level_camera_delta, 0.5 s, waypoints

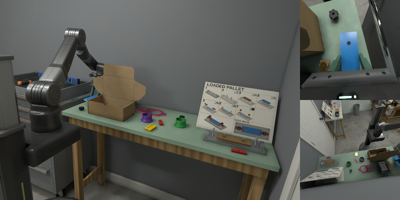R -395 468 1478, -20 92 -33, -85 1 53, 56. Base. Camera 1382, 2 30 95, 100 -7 0

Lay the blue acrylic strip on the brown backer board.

R440412472530406491490 B500500500
